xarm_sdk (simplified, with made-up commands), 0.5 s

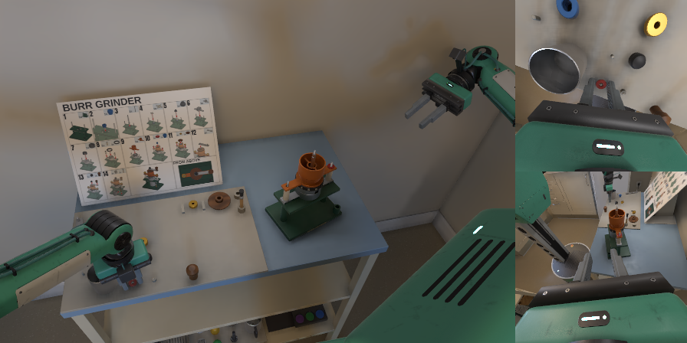R 665 -346 304, -31 82 -48, 93 36 1, 36. L 491 398 26, 0 0 -100, 31 -95 0, 24. Base. Camera 26 197 841, 69 -15 -71, -18 -98 3
right.set_servo_cartesian([664.9, -345.5, 303.8, 178.4, -61.6, 112.4])
right.set_gripper_position(277)
left.set_servo_cartesian([491.1, 397.6, 26.0, 179.8, -0.2, 17.9])
left.set_gripper_position(189)
base.move(0.0, 0.0, 0.0)

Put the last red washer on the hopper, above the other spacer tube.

right.set_servo_cartesian([665.0, -345.2, 303.8, 178.4, -61.6, 112.4])
left.set_servo_cartesian([494.7, 386.5, 43.0, 179.8, -0.1, 18.1])
left.set_gripper_position(0)
base.move(-0.1, 0.0, 0.0)
